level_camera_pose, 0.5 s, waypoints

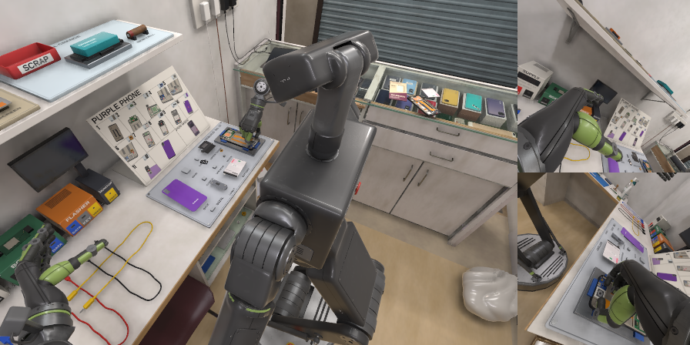R -31 747 842, 0 100 -2, -49 -2 -87, 14, tips 18 26 107, 17 67 108, 6 44 74, -10 40 66, -21 39 60. L -370 464 245, 19 18 97, 97 11 -21, 96, tips 15 12 123, 21 -106 124, 4 -106 125, -13 -107 122, -28 -104 102. Base. Camera 773, -1 75 66, 100 1 0
R492687461500600498451498413014t500500500i500500500m500500500r500500500l500500500 L407616311519518597597511479096t500500500i500500500m500500500r500500500l500500500 B500500500

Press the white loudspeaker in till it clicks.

R492687461499600498452498412005t500505500i501491500
